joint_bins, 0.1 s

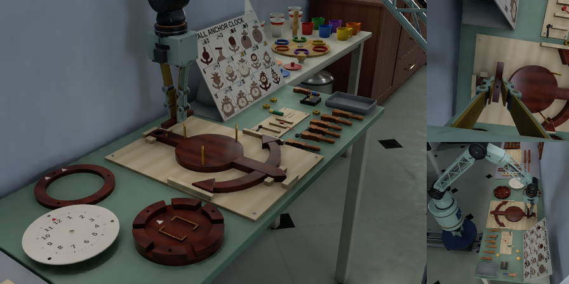R joints 4 45 88 -1 48 -93, 891 -63 84, -1 -1 -100, -100 0 1, 19. Torso joints 38. Base. Camera 34 898 657, 53 -71 -46, -80 -60 -1

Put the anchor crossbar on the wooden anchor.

126 130 127 128 127 130 1 128 128 128 128
